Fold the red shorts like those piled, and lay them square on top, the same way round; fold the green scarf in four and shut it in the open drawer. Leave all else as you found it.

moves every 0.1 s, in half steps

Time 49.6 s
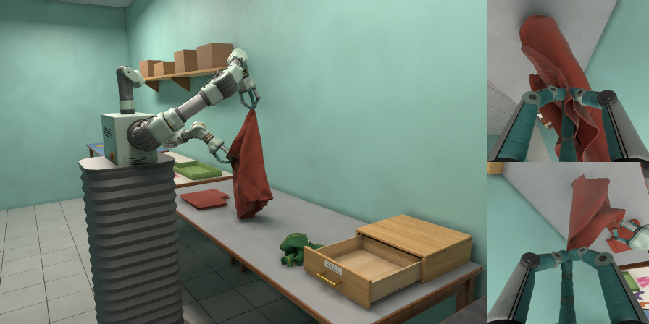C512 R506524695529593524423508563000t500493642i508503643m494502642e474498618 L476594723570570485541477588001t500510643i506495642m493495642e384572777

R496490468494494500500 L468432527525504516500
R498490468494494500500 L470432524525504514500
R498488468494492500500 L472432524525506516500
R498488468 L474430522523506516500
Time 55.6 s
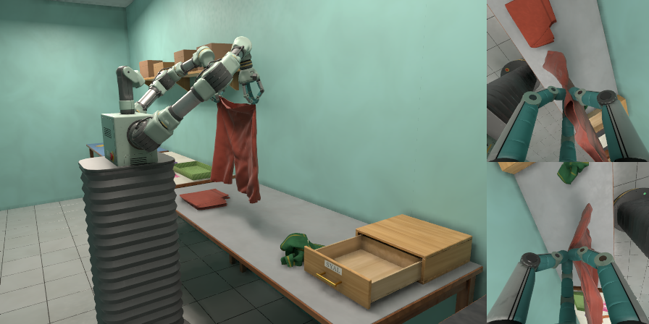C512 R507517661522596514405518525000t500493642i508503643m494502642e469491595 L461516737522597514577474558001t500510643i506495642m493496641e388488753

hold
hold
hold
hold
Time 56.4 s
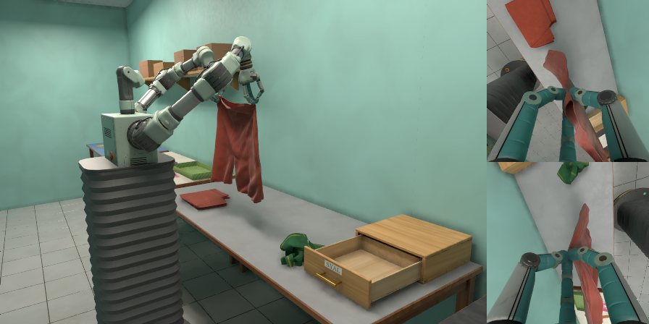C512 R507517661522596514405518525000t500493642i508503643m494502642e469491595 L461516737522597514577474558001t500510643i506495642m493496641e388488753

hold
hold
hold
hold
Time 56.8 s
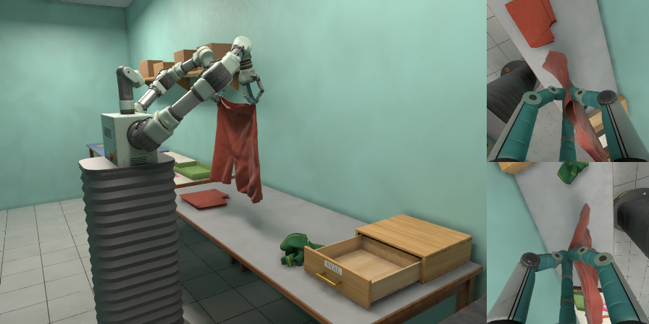C512 R507517661522596514405518525000t500493642i508503643m494502642e469491595 L461516737522597514577474558001t500510643i506495642m493496641e388488753

hold
hold
hold
hold
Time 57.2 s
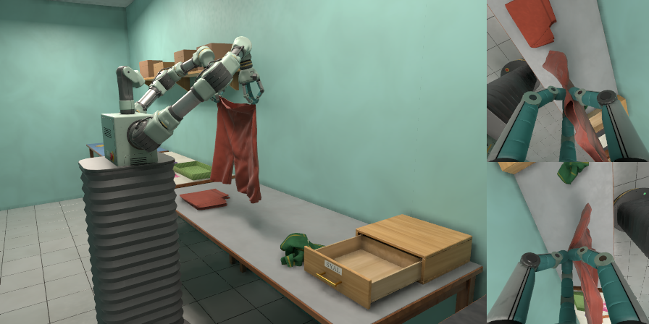C512 R507517661522596514405518525000t500493642i508503643m494502642e469491595 L461516737522597514577474558001t500510643i506495642m493496641e388488753

hold
hold
hold
hold
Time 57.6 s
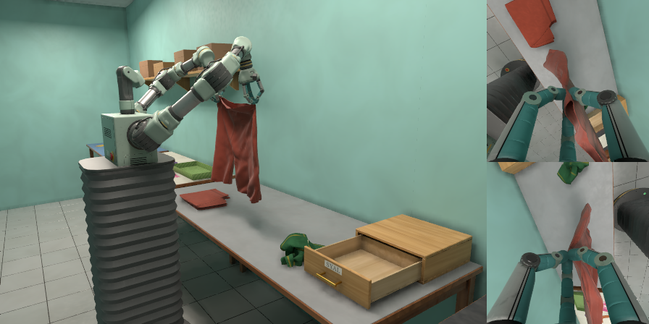C512 R507517661522596514405518525000t500493642i508503643m494502642e469491595 L461516737522597514577474558001t500510643i506495642m493496641e388488753

hold
hold
hold
hold
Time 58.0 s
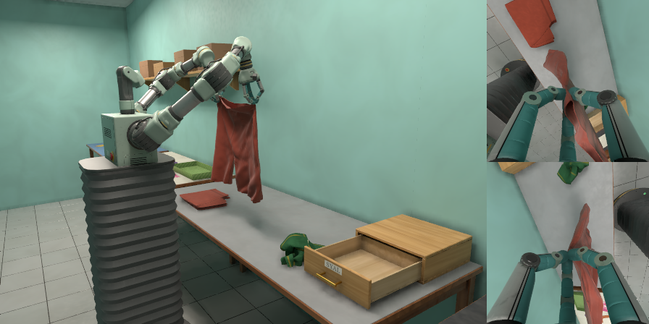C512 R507517661522596514405518525000t500493642i508503643m494502642e469491595 L461516737522597514577474558001t500510643i506495642m493496641e388488753

hold
hold
hold
hold
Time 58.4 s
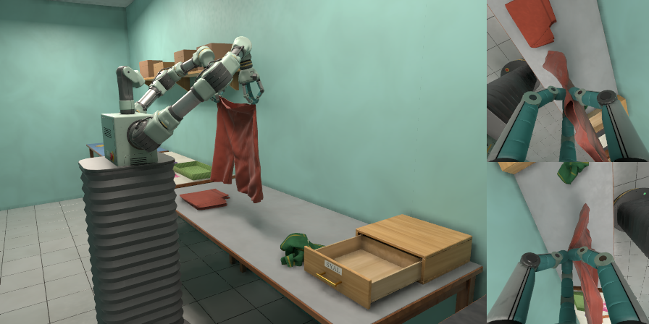C512 R507517661522596514405518525000t500493642i508503643m494502642e469491595 L461516737522597514577474558001t500510643i506495642m493496641e388488753

hold
hold
hold
hold
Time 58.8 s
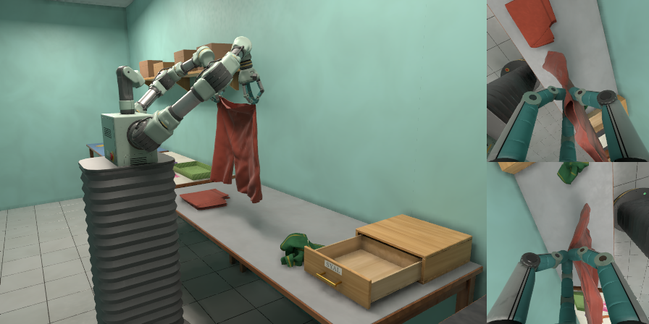C512 R507517661522596514405518525000t500493642i508503643m494502642e469491595 L461516737522597514577474558001t500510643i506495642m493496641e388488753

hold
hold
hold
hold
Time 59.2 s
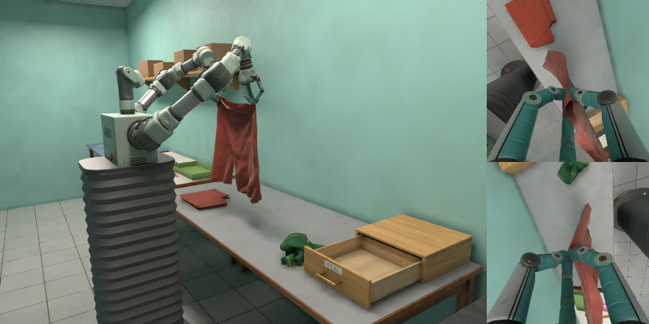C512 R507517661522596514405518525000t500493642i508503643m494502642e469491595 L461516737522597514577474558001t500510643i506495642m493496641e388488753

hold
hold
hold
hold
hold
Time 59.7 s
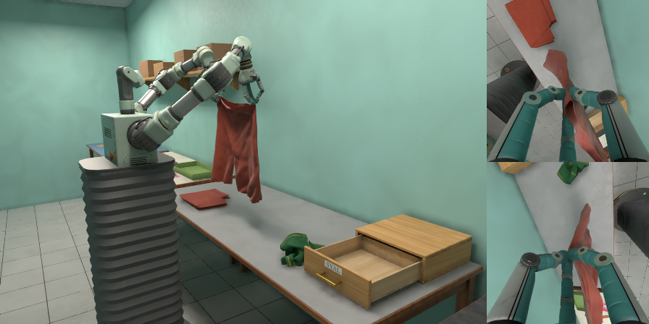C512 R507517661522596514405518525000t500493642i508503643m494502642e469491595 L461516737522597514577474558001t500510643i506495642m493496641e388488753

hold
hold
hold
hold
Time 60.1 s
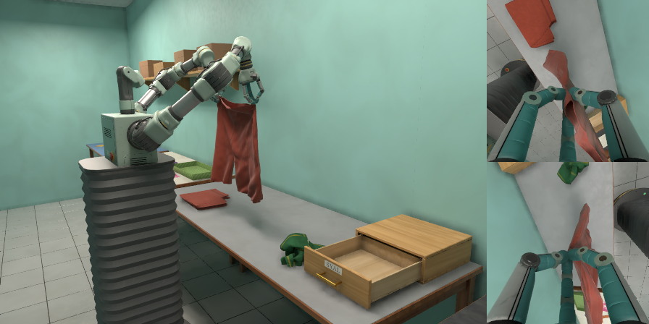C512 R507517661522596514405518525000t500493642i508503643m494502642e469491595 L461516737522597514577474558001t500510643i506495642m493496641e388488753

hold
hold
hold
hold
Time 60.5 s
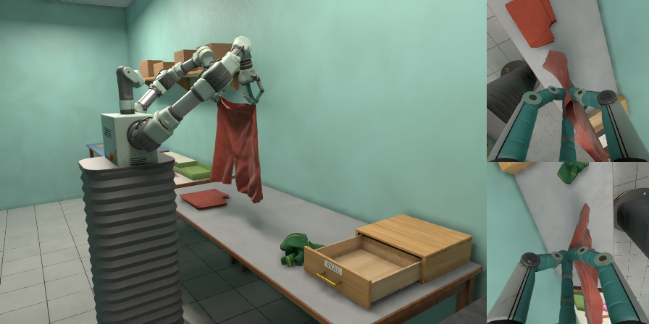C512 R507517661522596514405518525000t500493642i508503643m494502642e469491595 L461516737522597514577474558001t500510643i506495642m493496641e388488753

hold
hold
hold
B504495500
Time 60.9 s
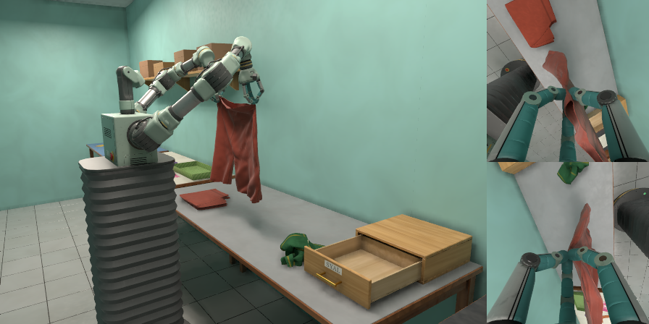C512 R507517661522596514405518525000t500493642i508503643m494502642e469491595 L461516737522597514577474558001t500510643i506495642m493496641e388488753

B513485500
B524472500
B533463501
B537459501
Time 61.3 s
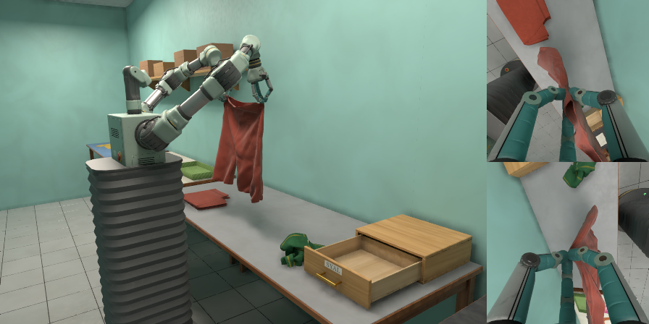C512 R521516658523596514405519524000t500493642i508503643m494502642e482491591 L474516734522596514577474558001t500510643i506495642m493496641e401488749

B536460500
B530466500
B521476500
hold
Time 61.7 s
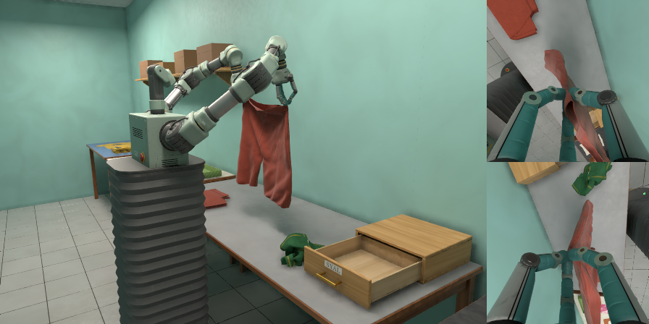C512 R542518651521597514405517525000t500493642i508503643m494502642e500491585 L496517727521597515578475558001t500510643i506495642m493496641e418488744

hold
hold
hold
hold
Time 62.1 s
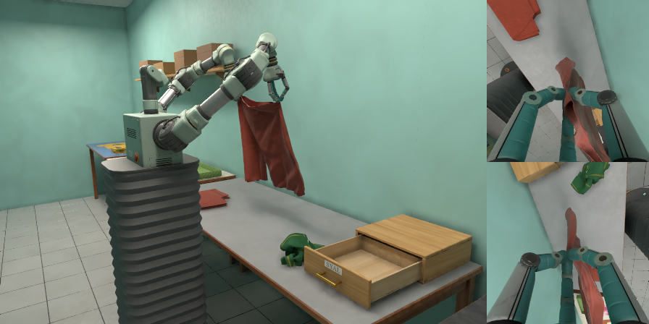C512 R534515653523596514405520524000t500493642i508503643m494502642e500490586 L488515729523596514577473558001t500510643i506495642m493496641e417488745

hold
hold
hold
hold
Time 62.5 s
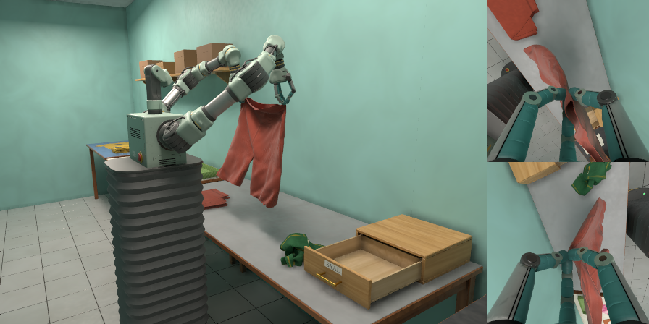C512 R540518652522597514405518525000t500493642i508503643m494502642e501491586 L494517727521597514577474558001t500510643i506495642m493496641e419488744

hold
hold
hold
hold
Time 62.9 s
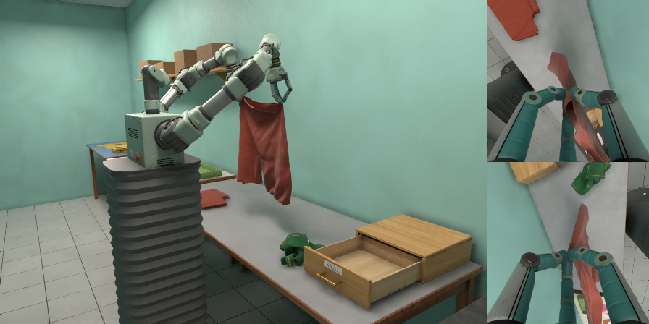C512 R537516652523596514405519524000t500493642i508503643m494502642e500491585 L490516728522596514577474558001t500510643i506495642m493496641e418488744

hold
R500498498
hold
hold
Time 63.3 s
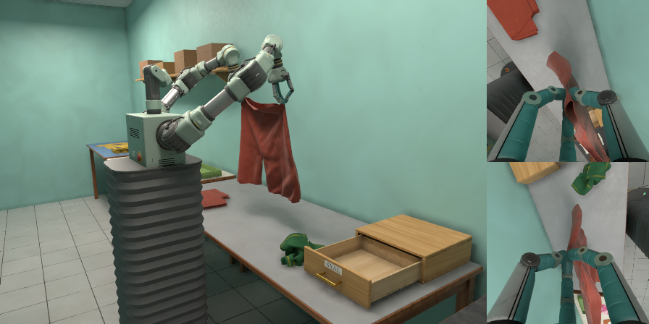C512 R539517652522597514405518525000t500493642i508503643m494502642e500491585 L492517728522597514577474558001t500510643i506495642m493496641e419488744

hold
hold
hold
R500498500
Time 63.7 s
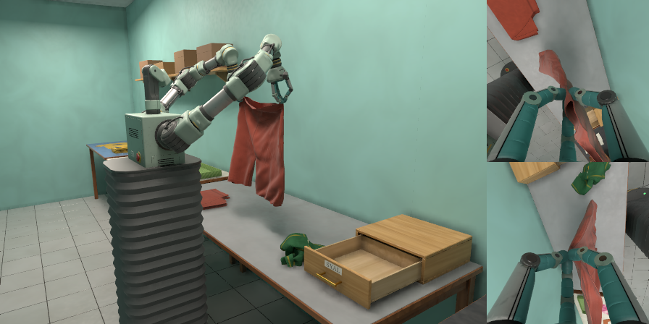C512 R538516652522596514405518524000t500493642i508503643m494502642e500491585 L491516728522597514577474558001t500510643i506495642m493496641e418488744

hold
hold
hold
hold
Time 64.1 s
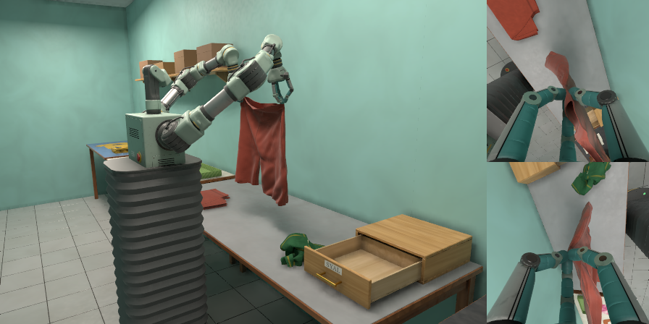C512 R538517652522597514405518524000t500493642i508503643m494502642e500491585 L492516728522597514577474558001t500510643i506495642m493496641e419488744

hold
hold
hold
hold
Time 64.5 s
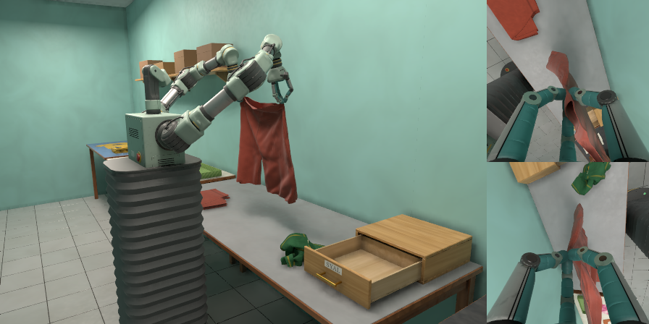C512 R538516652522596514405518525000t500493642i508503643m494502642e500491585 L492516728522597514577474558001t500510643i506495642m493496641e419488744

hold
hold
hold
hold
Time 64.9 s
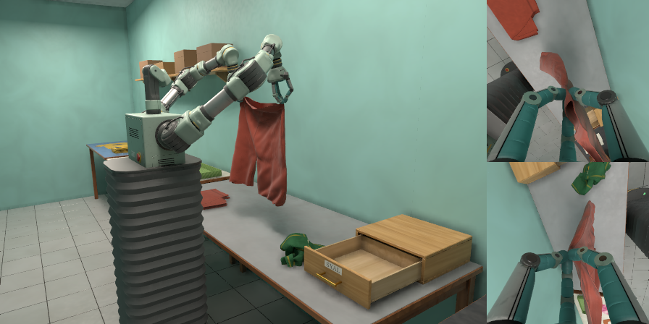C512 R538517652522596514405518524000t500493642i508503643m494502642e500491585 L492516728522597514577474558001t500510643i506495642m493496641e419488744

hold
hold
hold
hold
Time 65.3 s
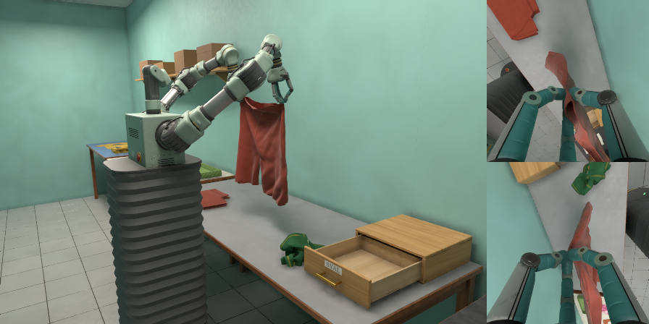C512 R538516652522596514405518524000t500493642i508503643m494502642e500491585 L492516728522597514577474558001t500510643i506495642m493496641e419488744

hold
hold
hold
hold
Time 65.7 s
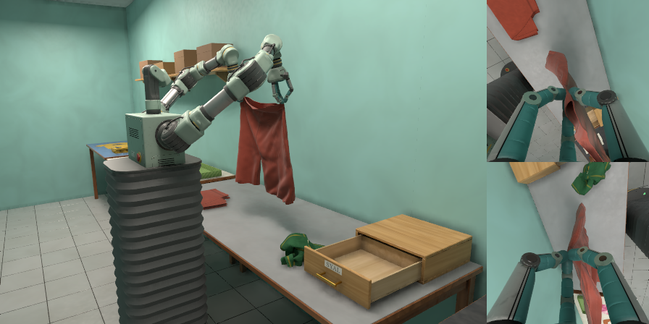C512 R538516652522596514405518524000t500493642i508503643m494502642e500491585 L492516728522597514577474558001t500510643i506495642m493496641e419488744

hold
hold
hold
hold
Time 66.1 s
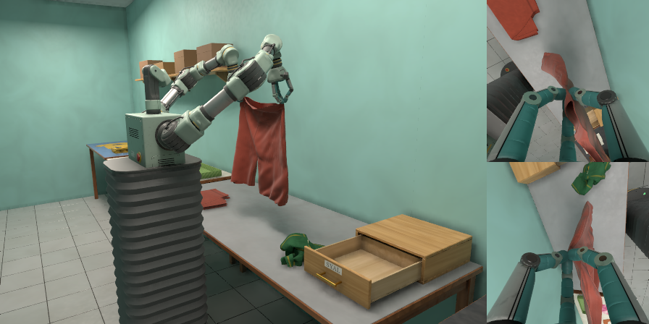C512 R538516652522596514405518524000t500493642i508503643m494502642e500491585 L492516728522597514577474558001t500510643i506495642m493496641e419488744

hold
hold
hold
hold
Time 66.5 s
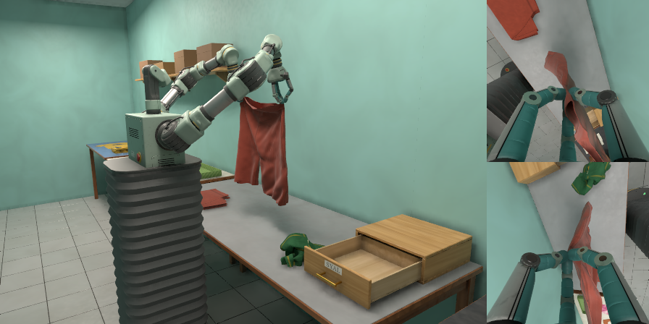C512 R538516652522596514405518524000t500493642i508503643m494502642e500491585 L492516728522597514577474558001t500510643i506495642m493496641e419488744

hold
hold
hold
hold
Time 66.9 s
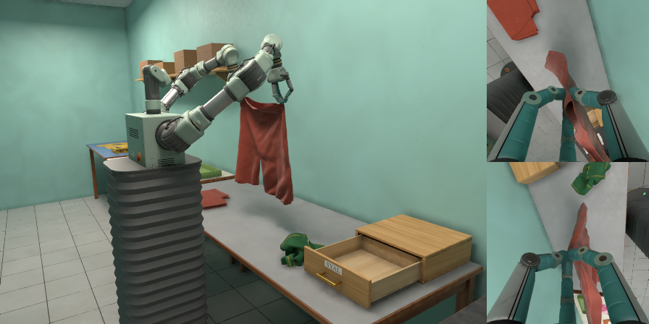C512 R538516652522596514405518524000t500493642i508503643m494502642e500491585 L492516728522597514577474558001t500510643i506495642m493496641e419488744

hold
hold
hold
hold
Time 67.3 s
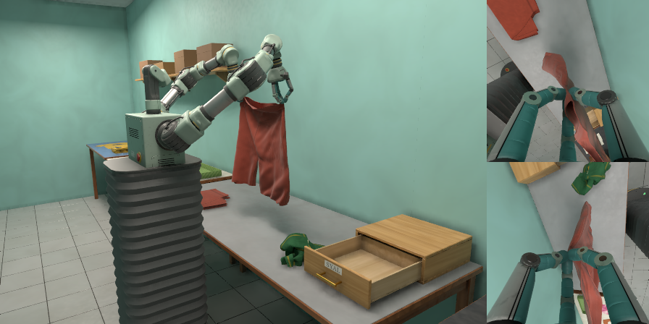C512 R538516652522596514405518524000t500493642i508503643m494502642e500491585 L492516728522597514577474558001t500510643i506495642m493496641e419488744

hold
hold
hold
hold
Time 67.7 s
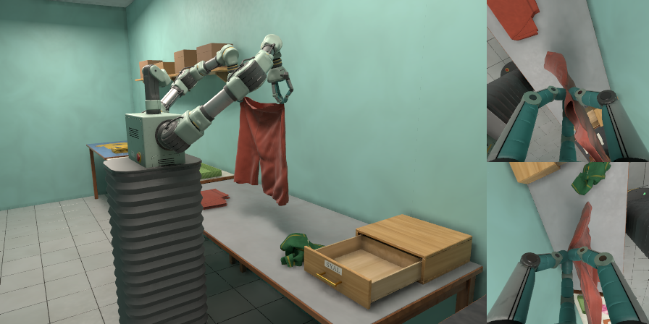C512 R538516652522596514405518524000t500493642i508503643m494502642e500491585 L492516728522597514577474558001t500510643i506495642m493496641e419488744

hold
R527502532505498488500 L522502530507500487500
R561508567512496473500 L553508564514500475500
R605516612519494456500 L595516609523498458500
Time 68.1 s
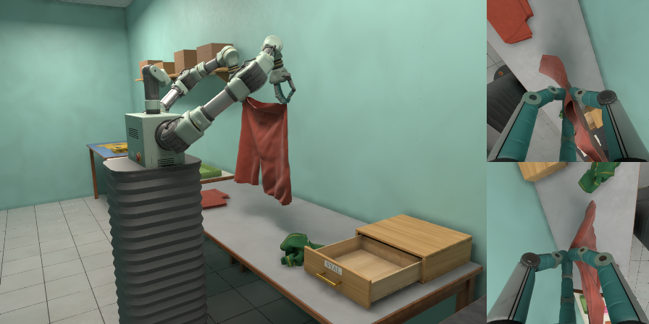C512 R543517657529594517406525524000t500493642i508503643m494502642e502492588 L496517733529594518575466557001t500510643i506495642m493496641e419489745

R638522648526492444500 L625522645530498448500
R662526674529490434500 L647526669535496437500
R675528689533488429500 L658528682539498431500
R679528693534488425500 L663530684541498429500
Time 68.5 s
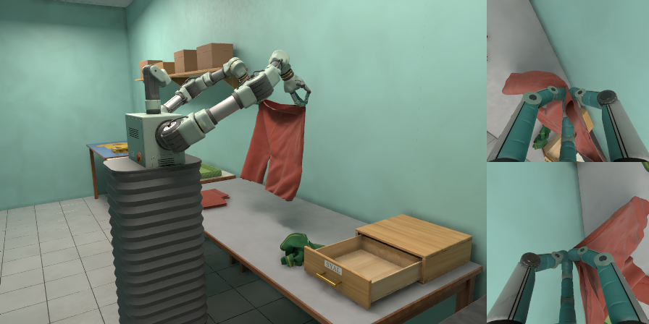C512 R566521680553580530415547524000t500493642i508503643m494502642e508501603 L517521755551580532562440551001t500510643i506495642m493496642e423501752

R677526687535488427500 L656528681539498429500
R646522653529490438500 L630524650533498439500
R611518614522494450500 L597516613527498454500
R581512582517496461500 L571510583521498464500
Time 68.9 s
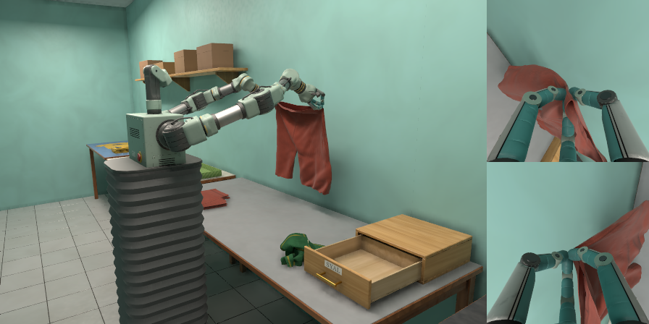C512 R593524708574551544434569529000t500493642i508503643m494502642e511515624 L542525782574551545536415537001t500510643i506495642m492496642e430517755

R565506563515496467500m529484473 L555506566518498471500
R544512545512496475500 L538512547514498477500
R515530517507498485500 L512528521507500487500
R487546493500500496500 L486542497502500496500
